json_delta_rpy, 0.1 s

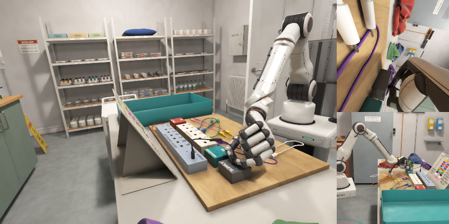R 786 104 73, 88 -23 -42, 29 96 7, 0, tips 23 52 154, 26 77 157, 10 64 89, -15 61 79, -32 60 72. Base. Camera 1209 407 388, -53 -80 -29, -82 57 -6

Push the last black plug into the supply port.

{}
